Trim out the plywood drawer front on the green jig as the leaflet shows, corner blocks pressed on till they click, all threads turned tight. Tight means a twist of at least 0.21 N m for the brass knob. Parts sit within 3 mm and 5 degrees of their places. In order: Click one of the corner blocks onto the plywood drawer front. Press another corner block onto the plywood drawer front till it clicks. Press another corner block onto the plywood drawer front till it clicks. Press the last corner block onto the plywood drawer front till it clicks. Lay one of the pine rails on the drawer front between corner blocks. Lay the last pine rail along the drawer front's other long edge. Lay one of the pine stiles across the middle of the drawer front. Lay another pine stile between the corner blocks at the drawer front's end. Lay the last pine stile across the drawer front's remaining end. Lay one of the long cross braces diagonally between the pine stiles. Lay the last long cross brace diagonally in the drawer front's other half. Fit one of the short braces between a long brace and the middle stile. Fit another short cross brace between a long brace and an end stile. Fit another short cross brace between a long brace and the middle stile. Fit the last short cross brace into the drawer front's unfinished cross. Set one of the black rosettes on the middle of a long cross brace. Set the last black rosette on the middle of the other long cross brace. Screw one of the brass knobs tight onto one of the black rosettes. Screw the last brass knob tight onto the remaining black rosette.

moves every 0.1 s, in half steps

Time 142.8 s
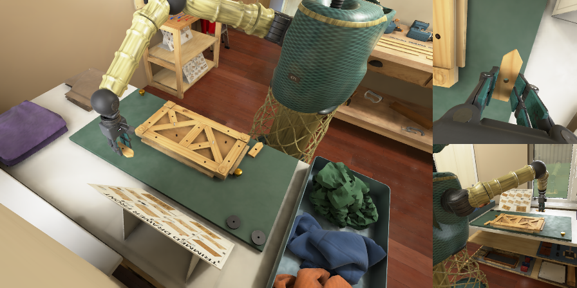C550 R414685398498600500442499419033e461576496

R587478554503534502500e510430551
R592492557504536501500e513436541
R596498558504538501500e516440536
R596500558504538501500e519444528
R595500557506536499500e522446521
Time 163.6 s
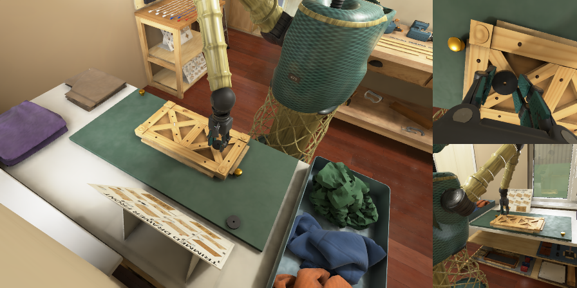C550 R510682405500600500416500555046e491533481

R478516555e485498531
R485518536e491502513
R493512517e496504502
Re501500498
hold
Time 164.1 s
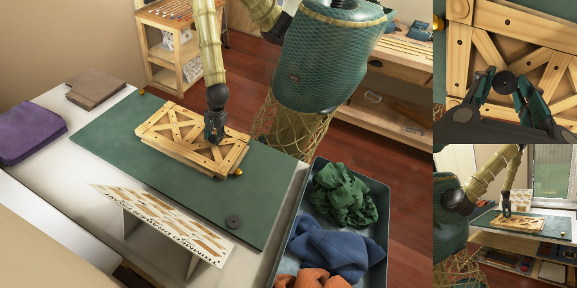C550 R507685414500600500415500553046e488533485

hold
R501506498
R500514500
R500516500
R500516500
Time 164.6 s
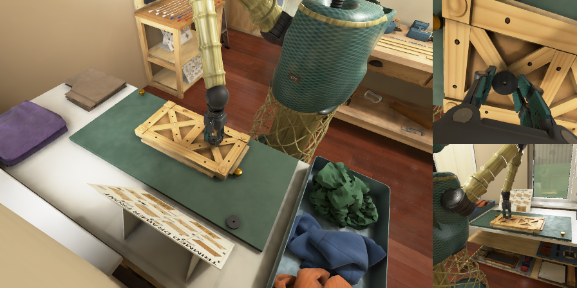C550 R507688414500600500416500554046e489534484

R500516500
R501518498
R501516498
R500512500
hold
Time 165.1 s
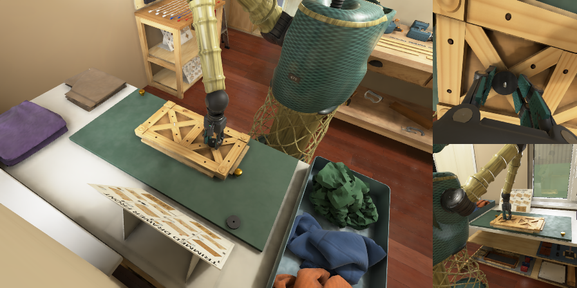C550 R507692414500600500415500553046e489536480

hold
R500502500500500500511
hold
hold
hold
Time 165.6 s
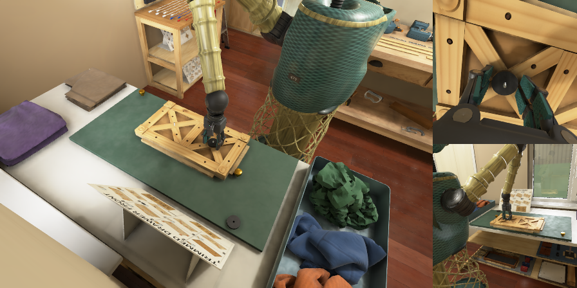C550 R507692414500600500416500554057e489536480

R501496498
R501478498500498500500
R503458492500496500500e496486529
R509452470500486500500
R513462443500474500500
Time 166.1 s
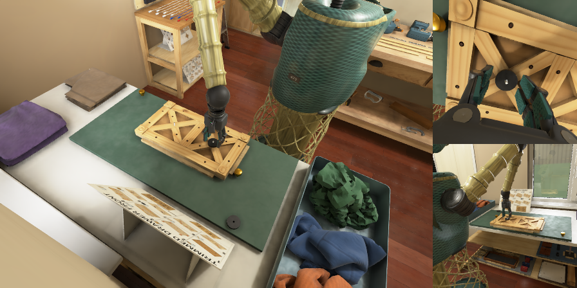C550 R507686412500600500414500551057e488534484

R517480424503468500500
R519494418503466500500e493536458
R519498418500464500500e494540457
R518500419497464500500e497540456
R520500419498464499500
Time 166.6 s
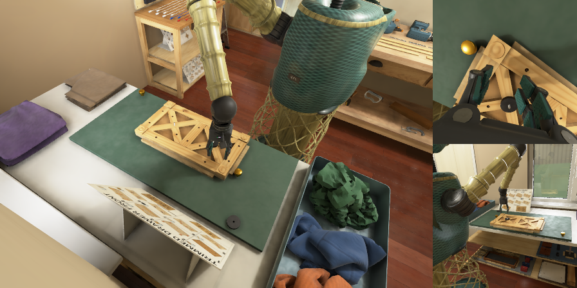C550 R511682392500600501402500522057e487543473

R522500417498464499500
R519500418497464500500
R518500419497464500500e507542451
R519500418499464502500e507546451
R519500418500464500500
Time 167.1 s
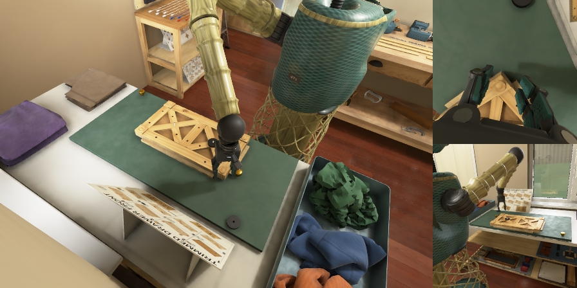C550 R517682367500600501401500484057e489555460

R519500418498466499500
R520500419497466500500
R519500421497464500500
R519500418497464500500e520548451
R518504419499464502500e523552450
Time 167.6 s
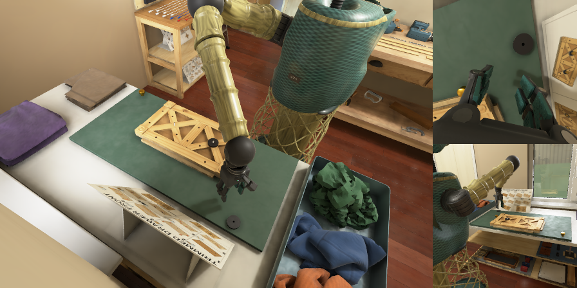C550 R522682344500600501412500452057e495567446

R518506422499466502500
R517514427498468499500
R515524437497472500500
R510534458497482500500
R505532479499492502500
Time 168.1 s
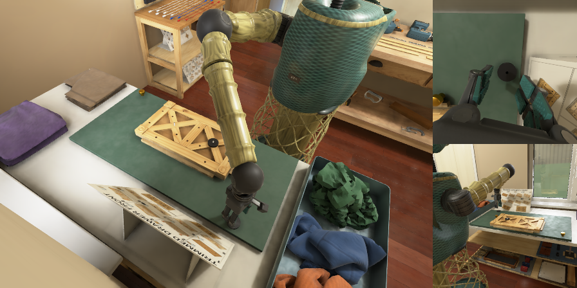C550 R526687327500600501428501430057e502580433

R501520491499496502500
hold
hold
hold
R500520503e494514501
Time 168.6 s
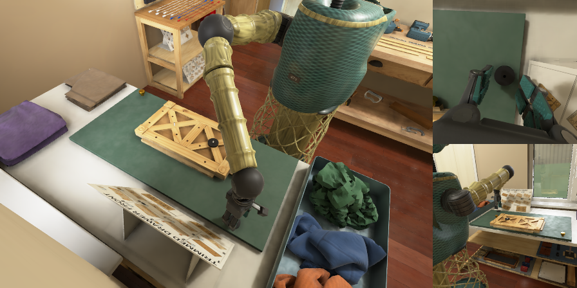C550 R526690325499600500430500429057e503582432

R500538503e494526498
R499544502
R500534500
R502522501
R500512500
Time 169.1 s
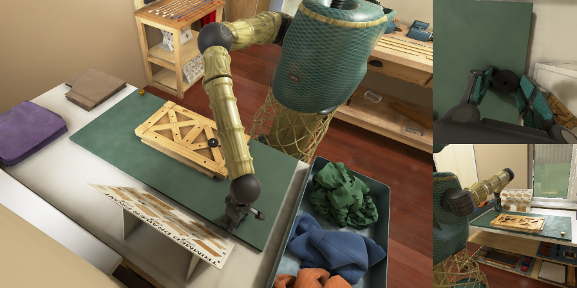C550 R526699326499600501430500429057e503588430

hold
hold
hold
R500500500499500502460
R500500500499500502460
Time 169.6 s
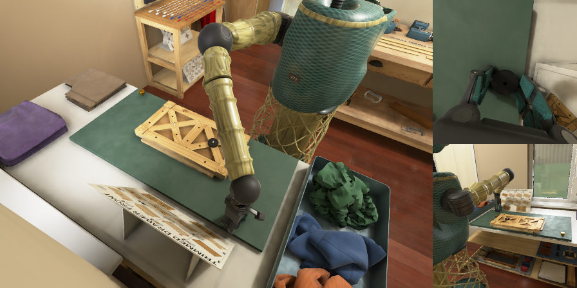C550 R526700326499600500430499429050e503588430

R500498500500500500460
R500502500500500500490
R500498500500500500490
R500478500500500500490
R498452503
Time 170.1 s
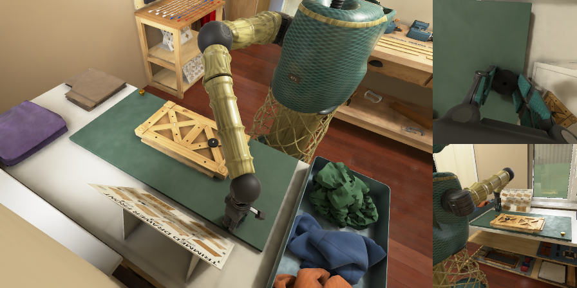C550 R525696326499600500430499429046e503587431

R493430517500502500500e484454526
R484426533e472448539
R465444556501504498500e456450555
R455468578501506498500e447452568
R448488591501506498500e444460573
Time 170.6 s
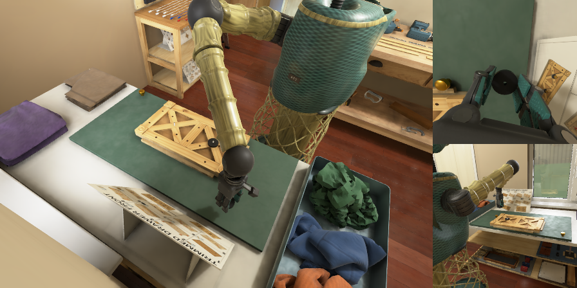C550 R518683340499600499427499432046e494573443

R447494592501506498500e445466574
R446498591503506500500e448472574
R447500592502506501500e453474574
R446500594502506501500e455474578
R446500594503506500500e456478579
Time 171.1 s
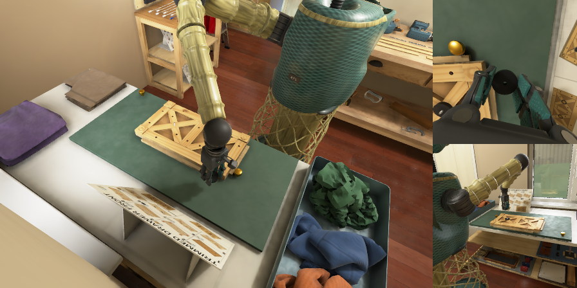C550 R503682365499600499423499436046e481564464

R446500591501506498500e459480579
R448502591501506498500e462482581
R447500592502506501500e466484583
R448498591502506501500e469488583
R446498591503506500500e471488587
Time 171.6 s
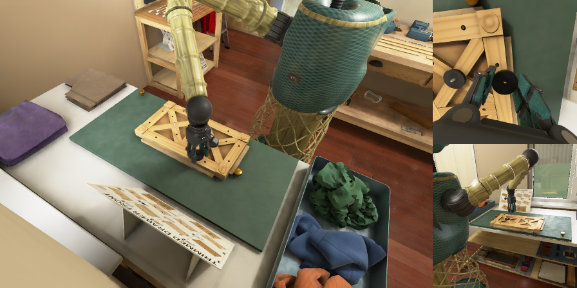C550 R489682391499600499420499440046e470559487

R446498591503506500500e473490586
R448500591502506501500e475492588
R448500591500506500500e478496590
R447500590500506500500e482498592
R446498591503506500500e485500595
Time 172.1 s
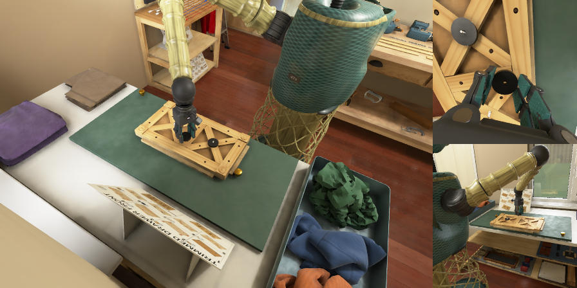C550 R475683416500600499417499445046e464558513

R448498591503506500500e488502594
R449500589502506501500e489506595
R454502583502504501500e493508586
R457506572502504501500e495510573
R469514551e495512548
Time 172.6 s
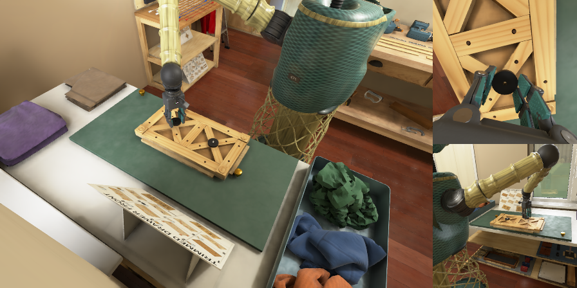C550 R462684438500600500414500449046e461560537

R483518532502502501500
R492512514
R498504503
hold
hold
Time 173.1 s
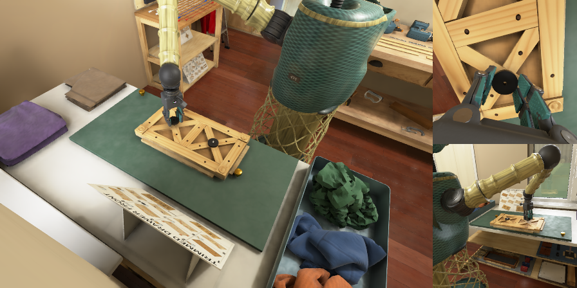C550 R460686441499600500414499449046e461561540

R501506498
R501512498
R501514498
R500514500
R500516500
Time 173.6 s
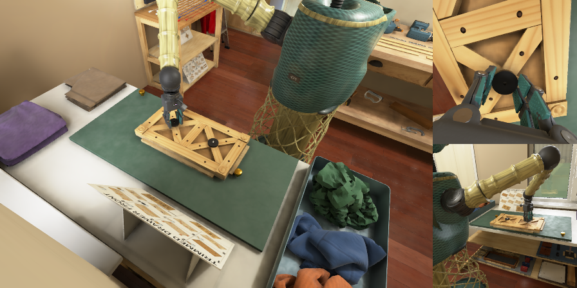C550 R460690441499600501414500449046e460562539

R501518498
R501514498
R502510501
R502506501
hold
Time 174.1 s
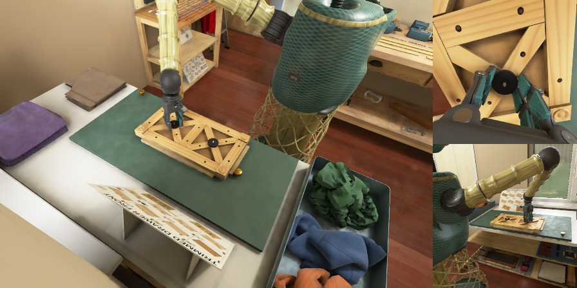C550 R460692441499600500414499449046e460563537

hold
R502504501500500500511
hold
hold
hold
R502490501e500502507
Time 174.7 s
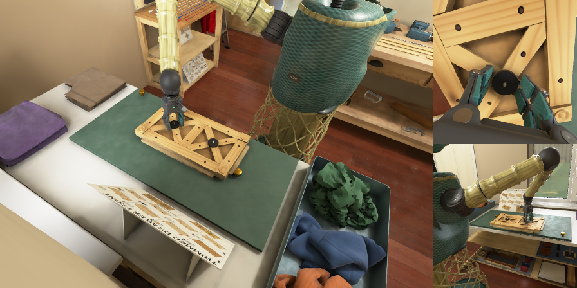C550 R460693441499600500414500449057e460563537

R502468501e505494518
R488454514500494500500
R469454537500482500500
R454468558500472500500
R444484569500468500500e504524588
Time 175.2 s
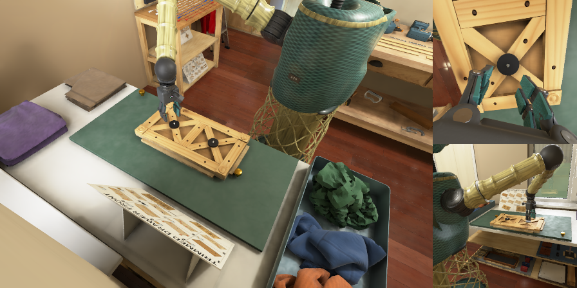C550 R456684447499600500419499442057e461563551

R439496572502466501500e502536587
R438500574502466501500
R441500573500466500500
R441498573502466501500
R441498573502466501500e514536574
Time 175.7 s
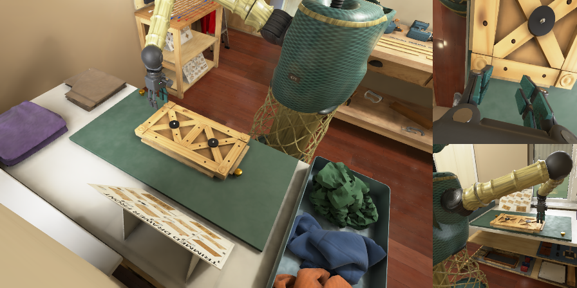C550 R438683469500600499444499417057e464572574

R441500573502464501500e514544571
R438500574502464501500e516542568
R439498572502466501500e518536561
R439498572502466501500e517542556
R441498573502466501500
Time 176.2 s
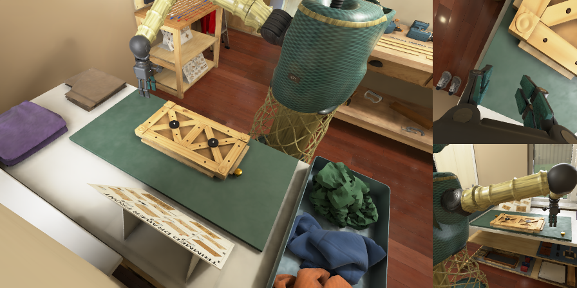C550 R422683489500600499475499403057e468584592

R443504570502468501500
R449510562502470501500
R462516547502478501500
R478524528502486501500
R488520514502492501500
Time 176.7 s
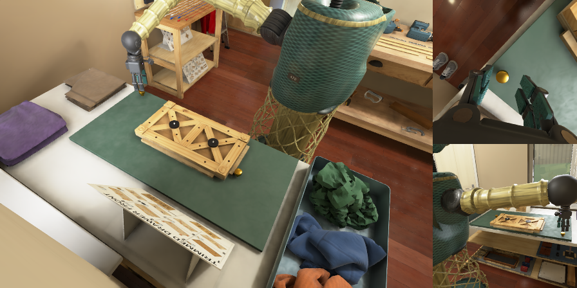C550 R410687504500600499499499400057e471592601

R498508503
hold
hold
R502498497
R502502497499500502483
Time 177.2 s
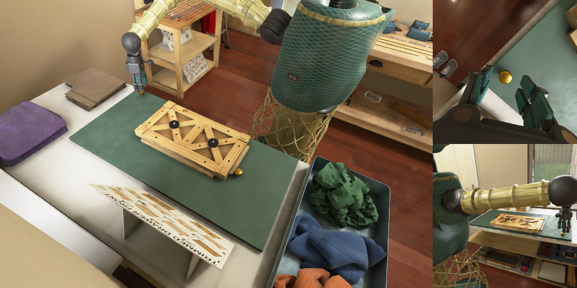C550 R409688505500600500500500400057e471591600

R501518498500500500500
R501534498
R498538499
R499534502
R500522503
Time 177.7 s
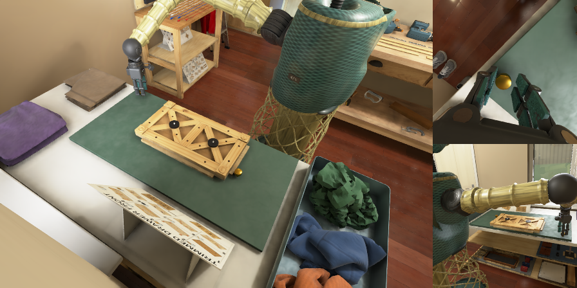C550 R409696505500600500500500400040e469591597

R499512502
R500504500
hold
hold
hold
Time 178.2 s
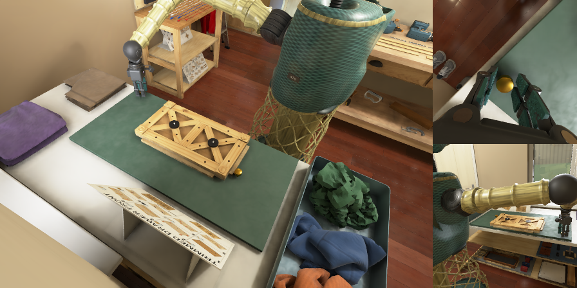C550 R409698505500600500500500400040e469591597

hold
hold
hold
R503498500
hold
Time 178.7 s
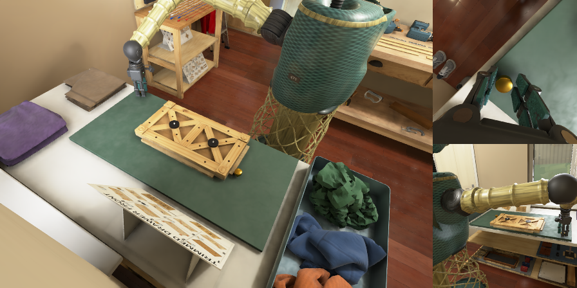C550 R409697505500600500500500400040e469591597

hold
hold
R501498498
R501498498500500500460
Re500506503
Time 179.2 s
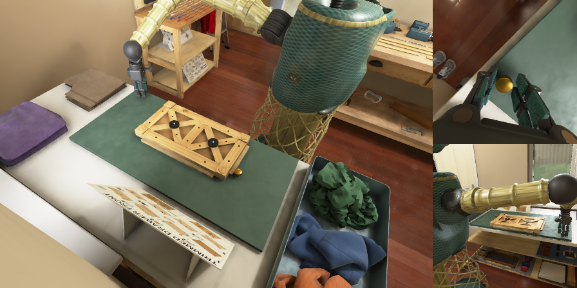C550 R409697505500600500500500400034e469591597

hold
hold
hold
hold
R501486498
R503464500
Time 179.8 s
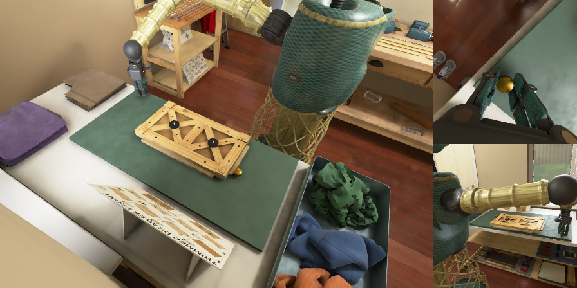C550 R409697505500600500500500400029e469592598

R509440494500496500500
R518422485500492500500
R535426468500484500500e507488507
R556446449502474501500e499482492
R569472436503466500500e490472473
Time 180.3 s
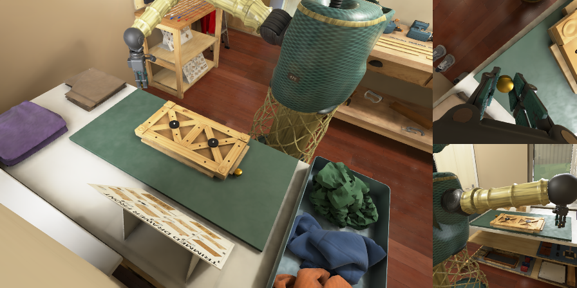C550 R416680499500600499512499401029e471589600

R576490431501464498500
R577496429498464499500
R576498431500464500500
R576500431500464500500e483472454
R573502434498464499500
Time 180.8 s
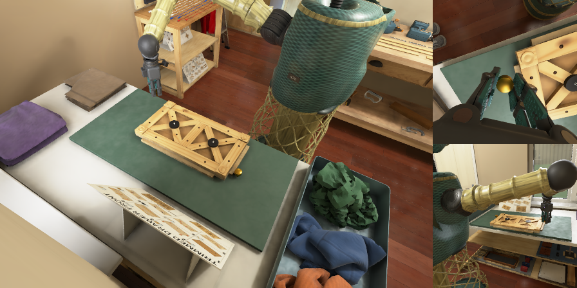C550 R436678480499600501545501411029e467579588

R571502437498464499500
R570502435498464499500
R574500433498464499500e484472435
R577498429498462499500e486476434
R576498431498462499500e486476429
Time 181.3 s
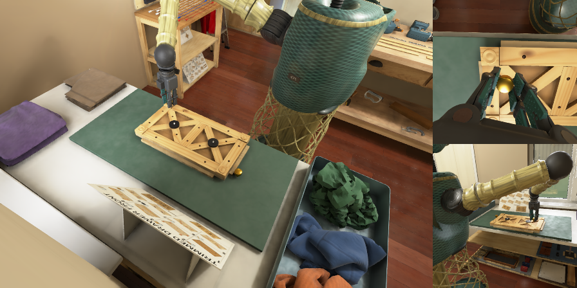C550 R456679462499600500573501431029e463570570

R573500434498464499500e489476426
R573502434498464499500e490476420
R573500431498464499500e492478418
R576498431498464499500e494480418
R574500433498464499500e497484414
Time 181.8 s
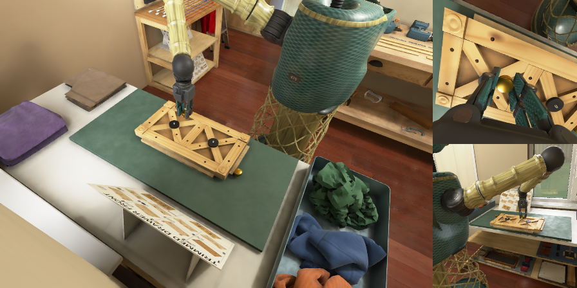C550 R475679443500600500592500460029e460563548

R572500433498464499500e499486414
R573500431498464499500e501490412
R576500431498462499500e504490410
R574500433500462500500e507492410
R569502436500466500500e509496414
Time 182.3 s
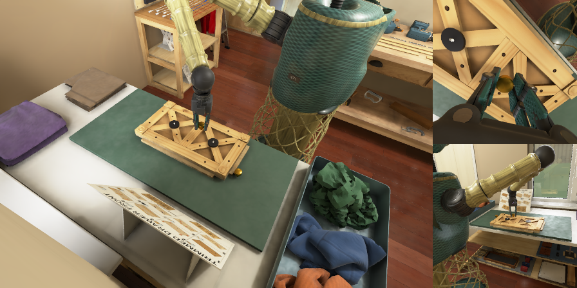C550 R495679425500600500600500494029e461560523

R563506442498470499500e509500421
R551510452498474499500e506508436
R536516466498482499500e505510452
R520516482498490499500
R507508493
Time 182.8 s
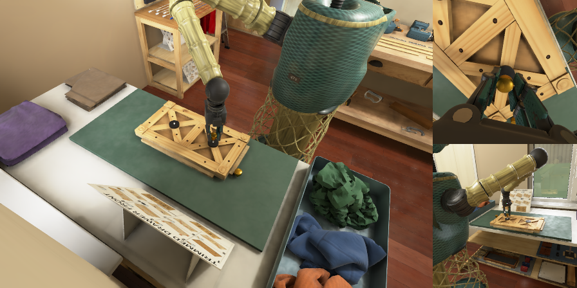C550 R507682414500600499599500514029e463561507

hold
hold
R502500501
R502504501500498500500
R500508503500492500500
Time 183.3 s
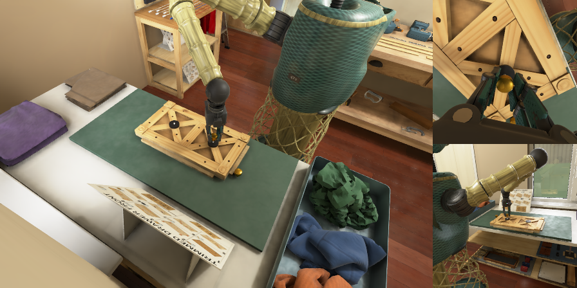C550 R507683414500600499599500515029e463561506

R499512502500486500500
R500512500500486500500
R501510498500486500500
R500510500500486500500
R500508500500512500500
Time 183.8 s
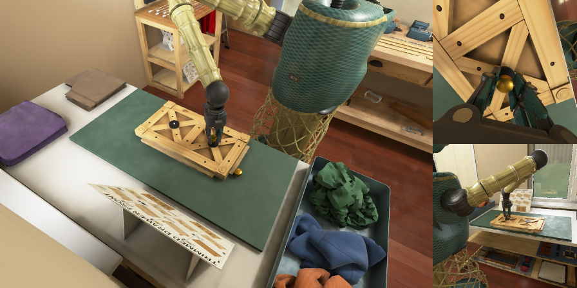C550 R507685414500600499596500527029e463563506

R500506500500558500500e503496495
R501500498500590500500e515474486
R501500498500602500500
R501500498500606500500
R500500500500604500500e520468485
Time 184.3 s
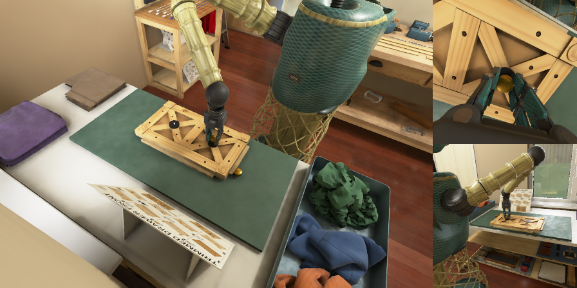C550 R507686414500600499588499452029e467556502

R500500500501604498500
R500500500501606498500e520474482
R500502500500606500500
R500502500500606500500e524470480
R500502500500606500500
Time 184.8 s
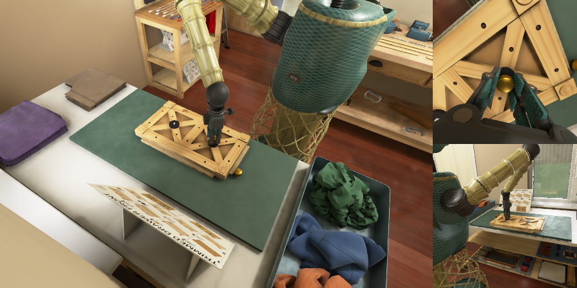C550 R507686414500600499508499400029e473548497

R500502500501606498500e529468476
R500502500503604500500e530468475
R500502500503606500500
R500502500503608500500e541460466
R502502501503610500500
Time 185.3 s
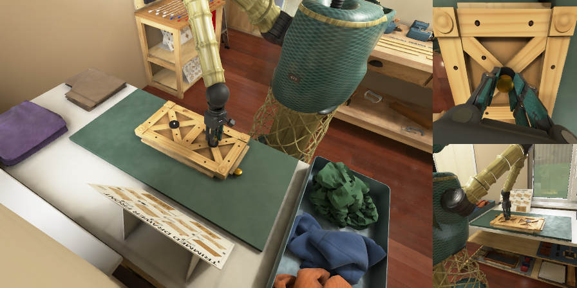C550 R507686414500600499420499440029e482538490

R502502501503610500500e551460462
R502502501503610500500
R500502503501610498500
R500502503501610498500e560466457
R500502503501610498500
